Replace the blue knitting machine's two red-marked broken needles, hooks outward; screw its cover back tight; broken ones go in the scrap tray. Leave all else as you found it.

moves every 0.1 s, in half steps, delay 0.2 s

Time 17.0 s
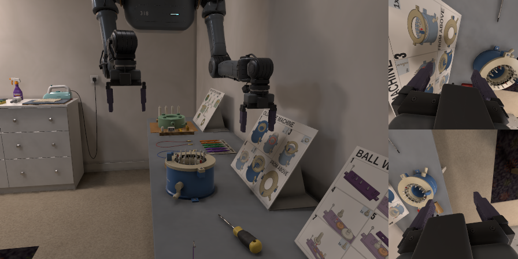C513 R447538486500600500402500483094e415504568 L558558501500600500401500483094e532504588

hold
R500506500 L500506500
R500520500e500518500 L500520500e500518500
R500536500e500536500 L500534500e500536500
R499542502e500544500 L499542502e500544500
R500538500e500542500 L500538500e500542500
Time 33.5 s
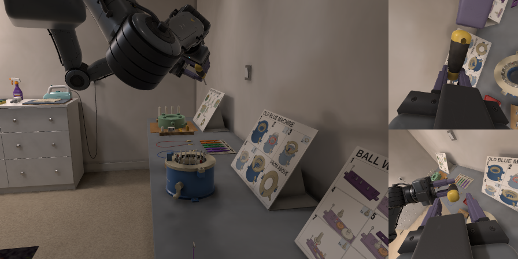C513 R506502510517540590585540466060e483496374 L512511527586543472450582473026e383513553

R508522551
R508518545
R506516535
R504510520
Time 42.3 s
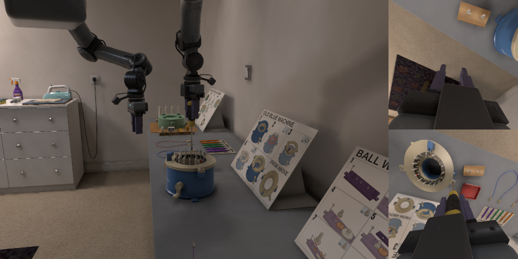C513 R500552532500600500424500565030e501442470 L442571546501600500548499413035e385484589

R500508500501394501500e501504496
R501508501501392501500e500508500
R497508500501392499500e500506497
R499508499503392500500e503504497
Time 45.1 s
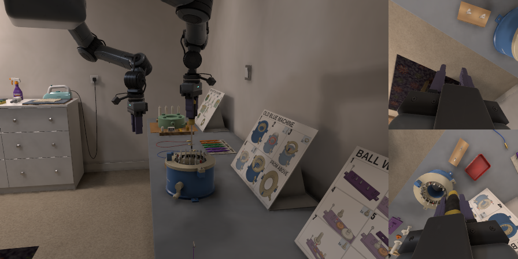C513 R500551532500600500557500582030e503458464 L442571546501600500548499413035e385484589

R500500500499608501500e499498504
R499498499500608500500e503496500
R499498499500608500500e503496500
R500504500500596500500
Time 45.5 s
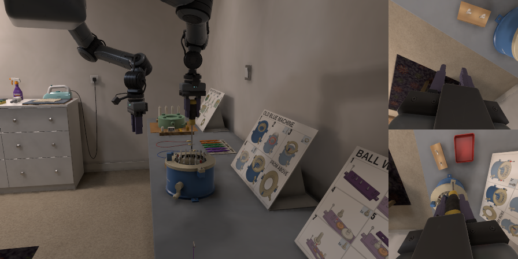C513 R500551532500600500599500513030e503458464 L442571546501600500548499413035e385484589

R499510501500568500500
R499512499500538500500
R497508500500514500500
hold
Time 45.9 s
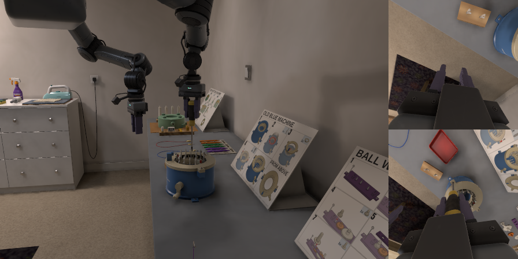C513 R500552532500600500591500460030e502460463 L442571546501600500548499413035e385484589

hold
hold
R499504499501454501500e506484503
R500504497501408501500
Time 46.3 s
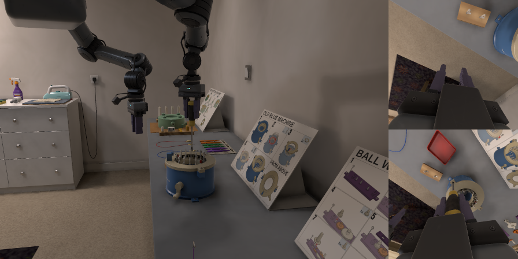C513 R500552532500600500591500458030e502460464 L442571546501600500548499413035e385484589

R501504499501394501500
R499504501500394500500
R497504503499392499500
R497506500501392499500
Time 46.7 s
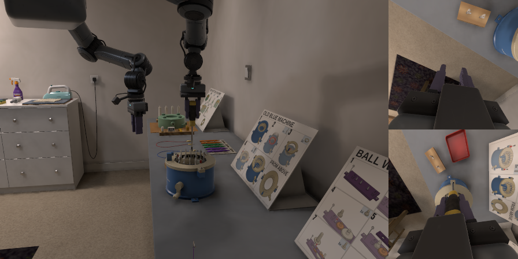C513 R500552532499600500595501531030e503455465 L442571546501600500548499413035e385484589

R497506497503392500500e503470508
R498506496503392500500
R499506501500392500500
R500506500500392500500
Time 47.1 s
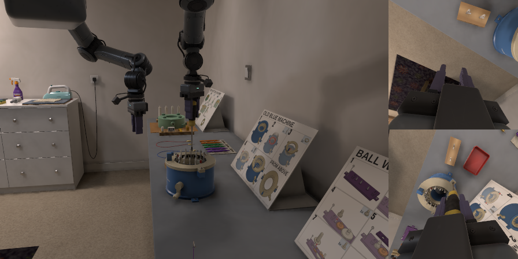C513 R500552532499600501542500591030e503448467 L442571546501600500548499413035e385484589

R499506499501392499500
R497506500501394499500
R499506499501394499500e496488507
R497506500501392499500e499500499
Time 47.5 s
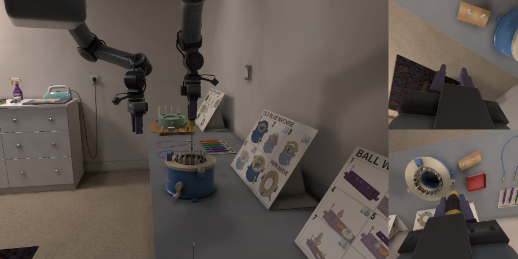C513 R500552533499600500463500593030e501442470 L442571546501600500548499413035e385484589

R500506497503392500500e504502496
R499506499503392500500e504504498
R500506500503392500500e504508498
R497506500501392499500e500504500
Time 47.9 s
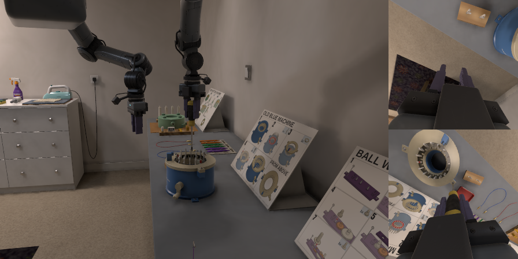C513 R500552532499600500407499537030e501441470 L442571546501600500548499413035e385484589

R500506500503392500500e503504500
R501506501501392501500e500504497
R499506499503392500500e504504498
R497506500503392500500e501502501
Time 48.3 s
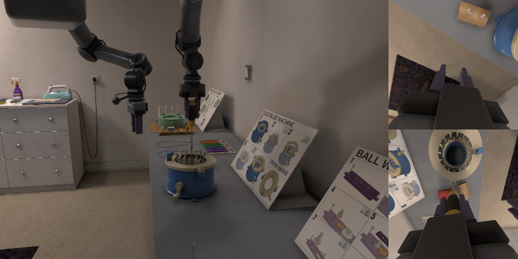C513 R500552532499600500410499457030e501442470 L442571546501600500548499413035e385484589

R499506499503392500500e504504498
R499504499503402500500
R497498503500454500500
R496492502500514500500
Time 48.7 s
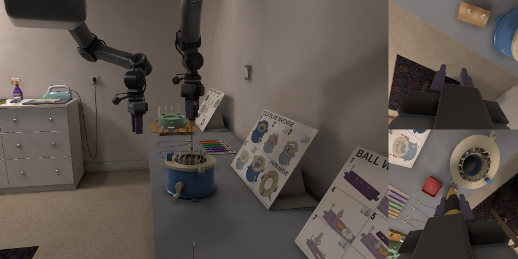C513 R500552532500600501466500406030e501440470 L442571546501600500548499413035e385484589

R497490503500564500500
R501496499501594501500
R501500499501606501500
R500500500500608500500
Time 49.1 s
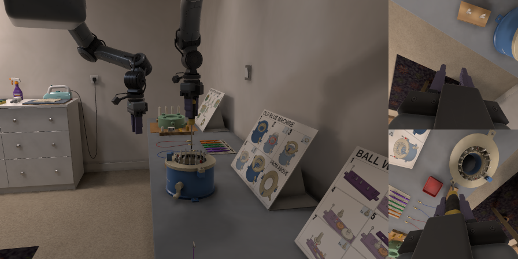C513 R500551532500600500433500426030e502443469 L442571546501600500548499413035e385484589

R501500501499606501500
R501500501499608501500
R500500497500608500500
R499500499500608500500
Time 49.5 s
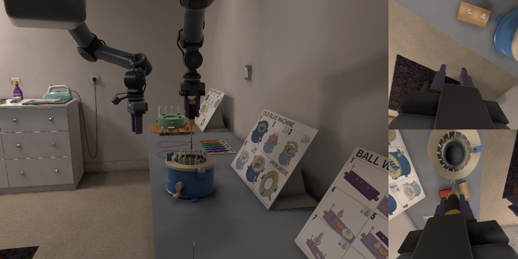C513 R500551532499600500400499501030e503450466 L442571546501600500548499413035e385484589

R500500500500608500500
R502500504497608500500
R501500501499608501500
R499500499500608500500e501510496
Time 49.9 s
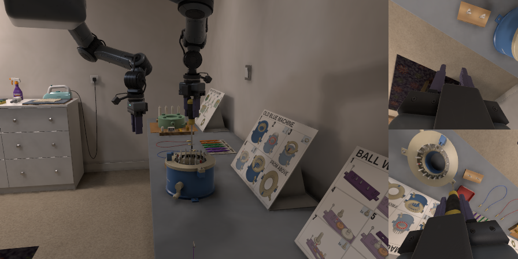C513 R500551532499600500434500575030e503457464 L442571546501600500548499413035e385484589

R499500499499608499500
R499498501500608500500e500498503
R499500501500608500500e501492501
R501500499500608500500e501498499
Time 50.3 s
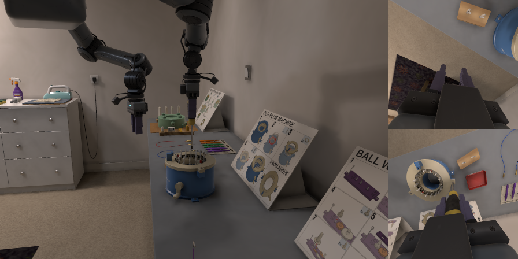C513 R500551532500600500511500599030e503458464 L442571546501600500548500413035e385484589

R501500501499608501500e497500500
R501500501499608501500e499498499
R499500499500608500500e501500499
R500500497500608500500e503498500
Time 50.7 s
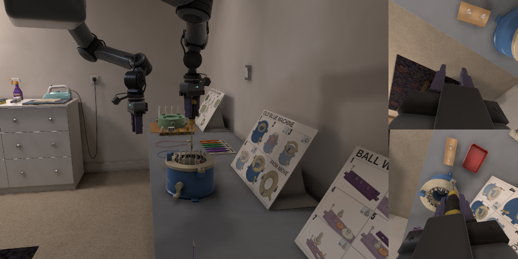C513 R500551533499600500581500558030e503458464 L442571546501600500548500413035e385484589

R500500500500608500500e500500500
R499500501500604500500e499500504
R500506503499578501500
R500512500500548500500
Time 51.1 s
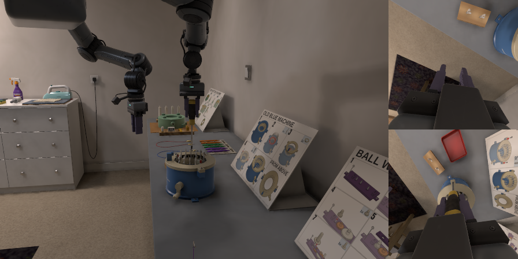C513 R500551532500600500598500480030e503458464 L442571546501600500548499413035e385484589

R499510499500524500500
hold
hold
hold
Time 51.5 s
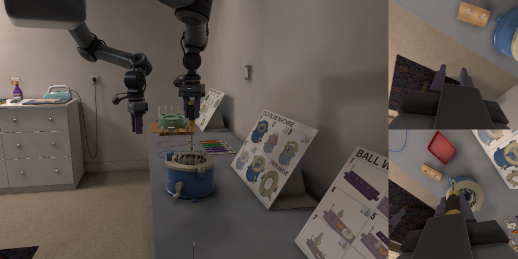C513 R500552533500600500591500458030e502460464 L442571546501600500548499413035e385484589

R499504499501454501500
R499504499501408501500
R500504497501394501500e506474508
R497504500500392500500
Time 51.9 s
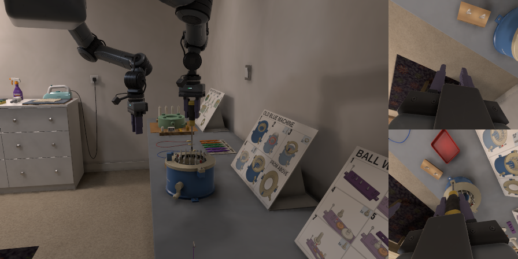C513 R500552532500600500600500491030e502458464 L442571546501600500548499413035e385484589

R497506500500392500500
R497506500500392500500
R497506497501392499500
R497506497501392499500e499468510
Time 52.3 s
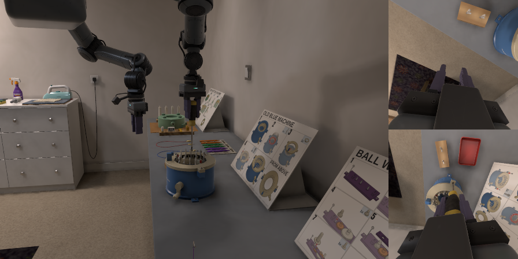C513 R500552533499600500575501566030e502452466 L442571546501600500548499413035e385484589

R500506500500392500500
R500506500500392500500
R499506499501392499500
R499506499501392499500
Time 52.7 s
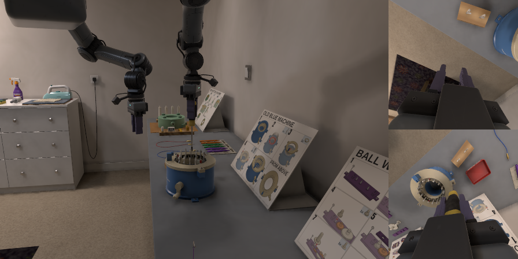C513 R500552533499600500503500600030e502445469 L442571546501600500548500413035e385484589

R499506499501392499500e497492503
R497506500501392499500e500506497
R501506499503392500500e504506498
R500506497503392500500e505502494
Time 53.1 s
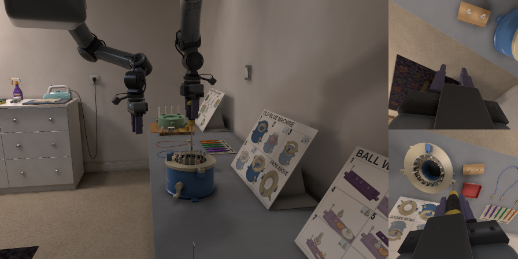C513 R500552533500600499429500571030e501442470 L442571546501600500548499413035e385484589

R500506500503392500500e503502494
R499506501501392499500e499504501
R497506500501392499500e500504500
R499506499503392500500e504504498
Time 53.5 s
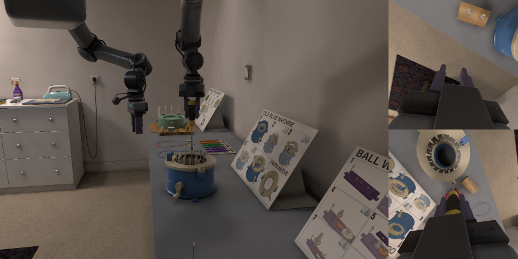C513 R500552532500600499400500497030e501442470 L442571546501600500548499413035e385484589

R499506501501392501500e500502497
R499506501501392501500e500502497
R497506500503392500500e503500500
R499504501501402501500
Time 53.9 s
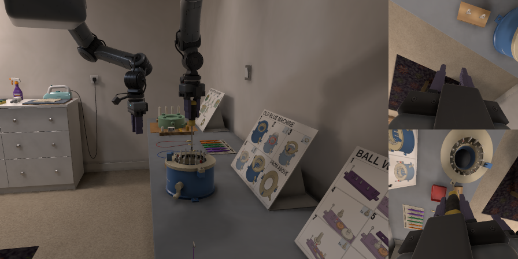C513 R500552532500600499434499425030e501441471 L442571546501600500548499413035e385484589

R499498501501454501500
R499492501501514501500
R499490501501562501500
R501496499501594501500
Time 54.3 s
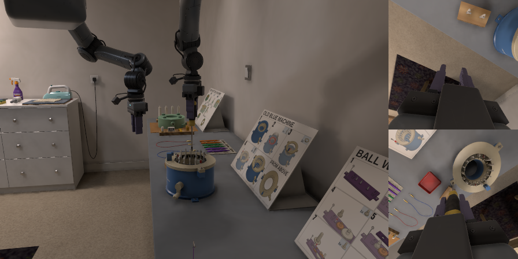C513 R500551532500600500463500407030e501440471 L442571546501600500548499413035e385484589

R500500497500606500500
R499500499500608500500
R499500501500608500500
R503500500499608501500
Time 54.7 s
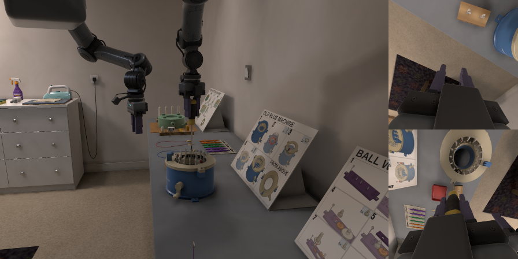C513 R500551532500600501408500460030e503446467 L442571546501600500548499413035e385484589

R501500501499608501500
R500500500500608500500
R499500499500608500500
R503500500499608501500
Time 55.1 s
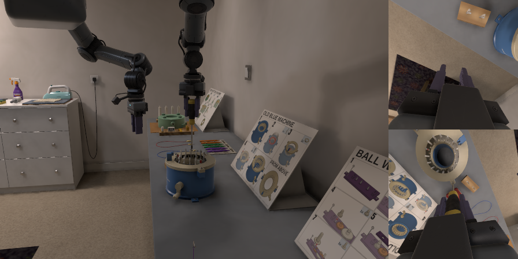C513 R500551532499600501409499541030e503453465 L442571546501600500548500413035e385484589

R501500501499606501500
R497500503499606499500e494512500
R497500500499608499500e497502503
R500498500500608500500e501500499
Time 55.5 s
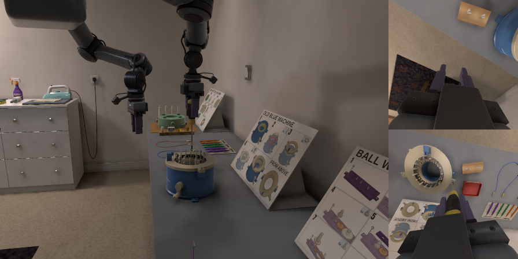C513 R500551532500600500469500595030e503458464 L442571546501600500548499413035e385484589

R500500500500608500500e500502500
R501500501499608501500e497500503
R500500503499608501500e499492501
R500500500500608500500e501498499
